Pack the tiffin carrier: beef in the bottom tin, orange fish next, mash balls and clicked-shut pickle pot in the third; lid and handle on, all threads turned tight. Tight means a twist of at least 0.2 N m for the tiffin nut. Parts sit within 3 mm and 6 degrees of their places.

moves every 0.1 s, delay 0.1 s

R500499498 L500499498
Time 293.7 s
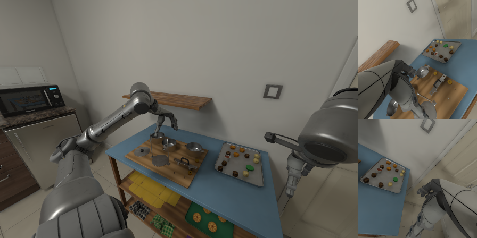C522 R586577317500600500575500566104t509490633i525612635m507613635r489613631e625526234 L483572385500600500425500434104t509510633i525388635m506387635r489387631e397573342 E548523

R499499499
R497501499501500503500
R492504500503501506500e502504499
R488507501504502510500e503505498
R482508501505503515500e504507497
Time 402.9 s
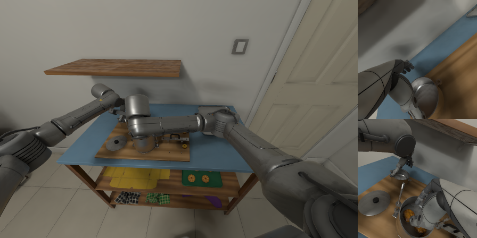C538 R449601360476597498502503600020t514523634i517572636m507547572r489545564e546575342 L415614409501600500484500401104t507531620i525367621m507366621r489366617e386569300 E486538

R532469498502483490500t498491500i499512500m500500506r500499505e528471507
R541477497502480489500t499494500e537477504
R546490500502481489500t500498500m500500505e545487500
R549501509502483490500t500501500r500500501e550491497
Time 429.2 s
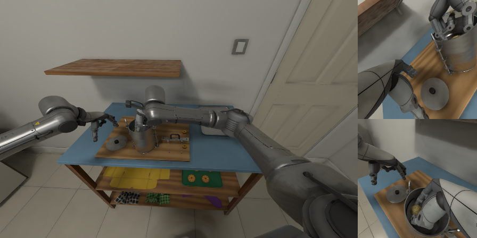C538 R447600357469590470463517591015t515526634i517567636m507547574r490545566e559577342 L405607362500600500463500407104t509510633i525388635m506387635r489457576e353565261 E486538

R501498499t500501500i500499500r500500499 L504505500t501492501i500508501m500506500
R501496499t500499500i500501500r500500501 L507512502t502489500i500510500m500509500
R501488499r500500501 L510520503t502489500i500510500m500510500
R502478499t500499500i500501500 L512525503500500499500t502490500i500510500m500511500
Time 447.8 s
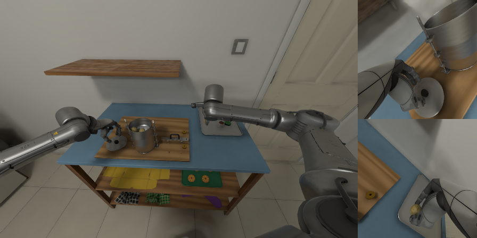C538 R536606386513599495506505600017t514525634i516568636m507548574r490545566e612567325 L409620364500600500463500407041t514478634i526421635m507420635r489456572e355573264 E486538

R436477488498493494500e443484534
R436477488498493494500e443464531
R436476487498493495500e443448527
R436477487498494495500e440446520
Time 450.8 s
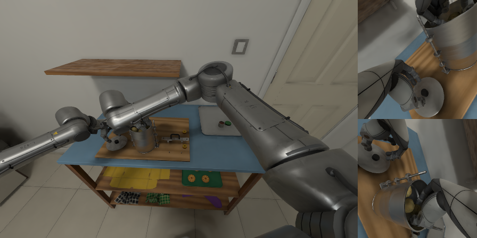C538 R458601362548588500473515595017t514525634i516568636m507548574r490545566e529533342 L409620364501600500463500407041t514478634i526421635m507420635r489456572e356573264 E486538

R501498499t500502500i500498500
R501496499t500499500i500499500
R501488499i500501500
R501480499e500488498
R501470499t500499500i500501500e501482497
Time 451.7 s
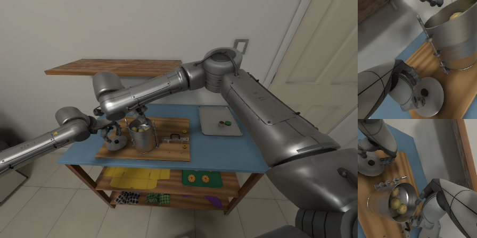C538 R458586361547588501472514595021t514522634i517572636m507548575r490544566e531524341 L409620364501600500463500407041t514478634i526421635m507420635r489456572e356573264 E486538

R540501497499492506500t499490500i500512500m500500502
R553510506499491506500t499491499i500510499m500500504
R560514516498489507500t499495499e578514503
R563516524498489508500t500499500e584517496
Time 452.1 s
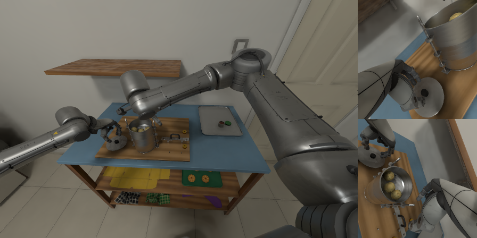C538 R472586362540592506460512591039t512512634i517587636m507547578r490543571e552525344 L409620364501600500463500407041t514478634i526421635m507420635r489456572e356573264 E486538

R563517528498489508500t500502500e584517488
R562518529498489507500
R562518528498489507500
R564519526497490508500r500500501
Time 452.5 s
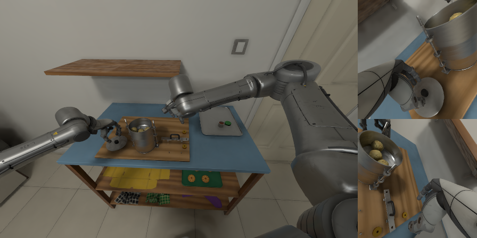C538 R500595374527596509442509581041t512511634i517590635m507548580r490544571e586531339 L409620364501600500463500407041t514478634i526421635m507420635r489456572e356573263 E486538

R564520525497490508500
R564520525497490507500e551505466
R563520525498490507500e541502468
R562519526497491507500e532499472
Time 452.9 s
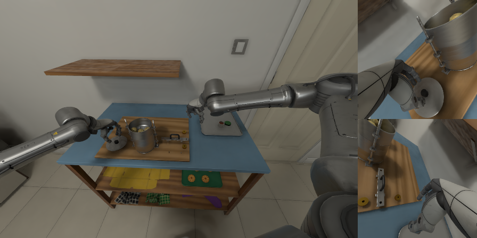C538 R523602384517598508432506573041t512512634i517590635m507548580r490543572e612536325 L409620364501600500463500407041t514478634i526421635m507420635r489456572e355573264 E486538

R562520526497491506500e523500478
R562519527497492505500e514498485
R562519527498492505500e508503492
R562519527498493504500
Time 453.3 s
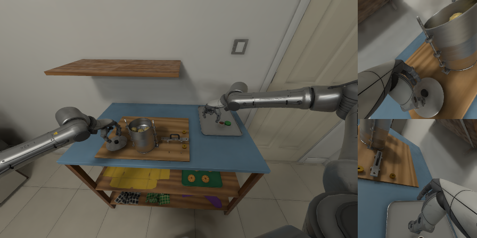C538 R551612396507600504422502562041t512512634i517590635m507548580r490544572e623535315 L409620364500600500463500407041t514478634i526421635m507420635r489456572e355573264 E486538

R561519526498493504500
R557519524498494503500
R550517520498495502500
R538512514498497501500
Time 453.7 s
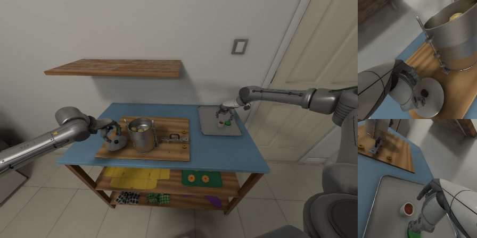C538 R576620407500600502416499555041t512512634i517590635m507548580r490544572e624541315 L409620364500600500463500407041t514478634i526421635m507420635r489456572e355573264 E486538

R525508509499498501500
R512503504
hold
hold
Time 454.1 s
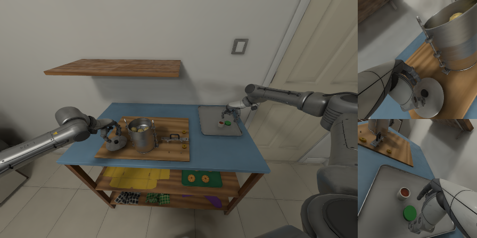C538 R585624410498600500415498553041t512512634i517590635m507548580r490544572e622548317 L409620364500600500463500407041t514478634i526421635m507420635r489456572e355573263 E486538

hold
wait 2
R499499499
R498498499
hold
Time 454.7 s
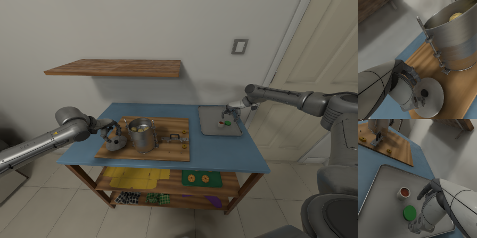C538 R585624410499600500415499553041t512512634i517590635m507548580r490544572e622547317 L409620364500600500463500407041t514478634i526421635m507420635r489456572e355573264 E486538

hold
hold
R499506498t500501500i500496500
R499513498t501503500i500494500e495506505
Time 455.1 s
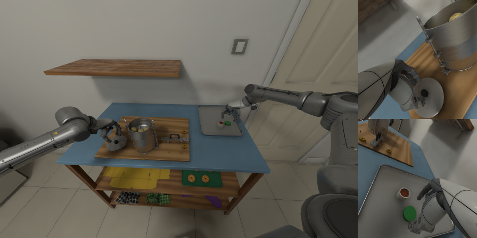C538 R585623410499600500415499553041t512512634i517590635m507548580r490544572e622547317 L409620364500600500463500407041t514478634i526421635m507420635r489456572e355573264 E486538

R499517498e495508507
R499516499i500495500e495509506
R500511499t500502500i499496500
R500503499i499496500
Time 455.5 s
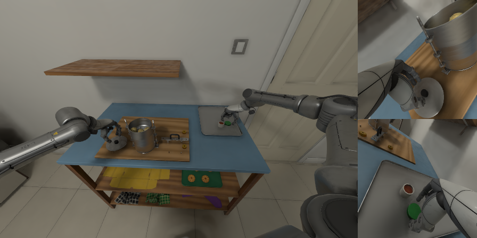C538 R584630410499600500415499553035t513514634i517584635m507548580r490544572e621550318 L409620364500600500463500407041t514478634i526421635m507420635r489456572e355573264 E486538

Rt500502500i500496500
Rt500503500i500496500
Rt500504500i500496500
Rt501504500i500496500
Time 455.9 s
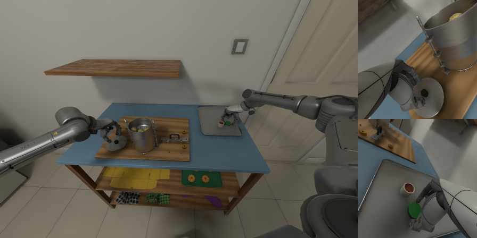C538 R585631410499600500415499553031t513516634i516578635m507547580r490544572e621551318 L409620364500600500463500407041t514478634i526421635m507420635r489456572e355573264 E486538

Rt501504500i500496500
Rt501505500i500496500
Rt500501500i500501500
Rt500504500i501497500r500500499
Rt500508499i501492498m500500497r500500497
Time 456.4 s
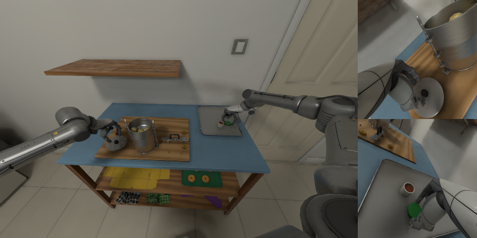C538 R585631410499600500415499553027t513518634i516576635m507547580r490544572e621550318 L409620364500600500463500407041t514478634i526421635m507420635r489456572e355573264 E486538

Rt500511499i501488498
Rt501511499i501490498m500500496r500500497
Rt501513498i501489498m500500497r500500497
Rt501512498i501490498m500500497r500500497
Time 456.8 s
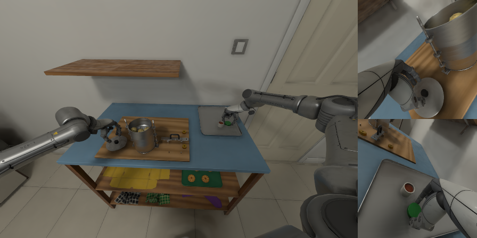C538 R585631410499600500415499553026t513519634i516574635m507548576r490544568e621550318 L409620364500600500463500407041t514478634i526421635m507420635r489456572e355573264 E486538

R499498499t501511498i501491498m500500497r500500497
R499497499t501510499m500500497r500500497
R500495499t500509499i501492498m500500497r500501497
R500492499t500509499m500500497r500501497
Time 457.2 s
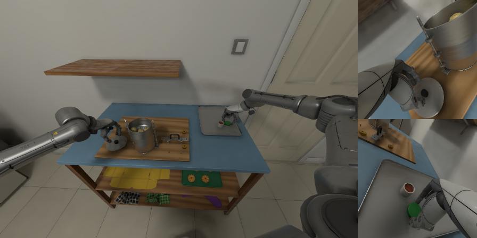C538 R584631410499600500415499553025t513519634i516574635m507548572r490544564e621550318 L409620364500600500463500407041t514478634i526421635m507420635r489456572e355573264 E486538

R500485499t501509499m500500497
R499480498t501508499i501493499m500501497r499501498
R496478497t501508499
R491480495
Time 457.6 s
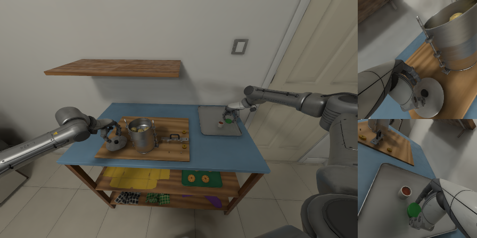C538 R585626410499600500415499553026t513519634i516574635m507548569r489545562e622548317 L409620364500600500463500407041t514478634i526421635m507420635r489456572e355573264 E486538

R483485492500501500500
R477490489500502500500t501508499m500500501r500501500
R472493487500503500500t501508499e500489499
R472496487t501508499e499490499
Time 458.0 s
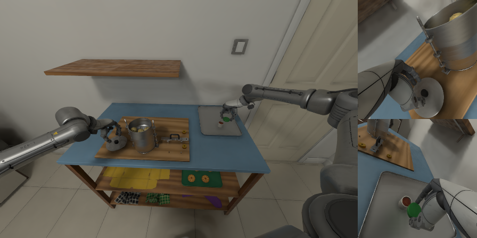C538 R577619407499600500416499554026t513519634i517575635m507549569r489546561e624544315 L409620364500600500463500407041t514478634i526421635m507420635r489456572e355573264 E486538

R480502490t501508499r500500501
R491508495
hold
R499502499
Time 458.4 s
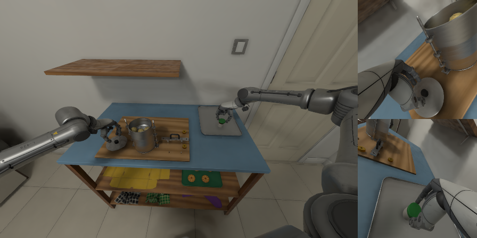C538 R571621404499600500417499555026t513519634i517575635m507549569r489546562e624541315 L409620364500600500463500407041t514478634i526421635m507420635r489456572e355573264 E486538

hold
R499499498
hold
hold
R499502500500501501500
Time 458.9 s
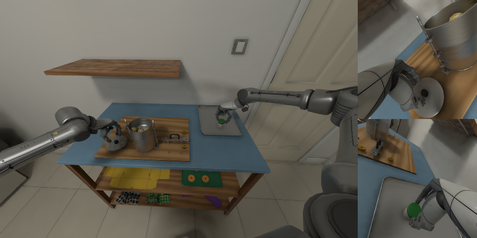C538 R570621404499600500417499555026t513519634i517575635m507549569r489546562e624542315 L409620364500600500463500407041t514478634i526421635m507420635r489456572e355573264 E486538

R498504500499501501500
R498506500499500501500
R499505500
R500503499
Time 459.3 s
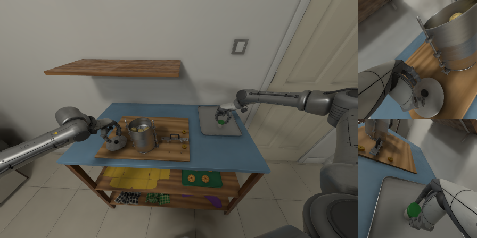C538 R570624405498600499417499556026t513519634i517575635m507549569r489546562e623543316 L409620364500600500463500407041t514478634i526421635m507420635r489456572e355573264 E486538

hold
hold
R500498499
hold
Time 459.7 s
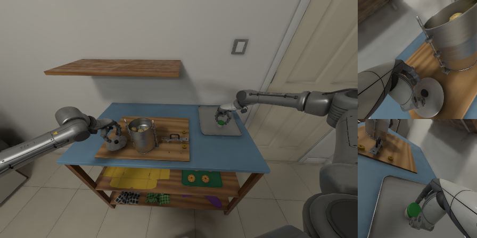C538 R570624405498600499417499556026t513519634i517575635m507549569r489546562e623544316 L409620364500600500463500407041t514478634i526421635m507420635r489456572e355573264 E486538

Re501511500
Re503520499
R500500498e504526497 Le501500502
Re503527496
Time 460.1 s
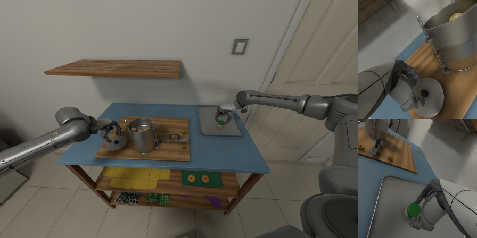C538 R570624405498600499417499556026t513519634i517575635m507549569r489546562e624547315 L409620364500600500463500407041t514478634i526421635m507420635r489456572e355573264 E486538

Re501529498
Re500531498
Re499532497
Re497534498
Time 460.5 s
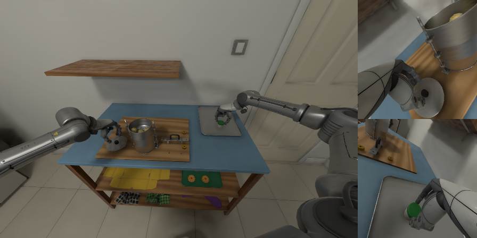C538 R570625405498600499417498556026t513519634i517575635m507549569r489546562e626559313 L409620364500600500463500407041t514478634i526421635m507420635r489456572e355573264 E486538

Re495534498
Re493533499
Re493525500
hold
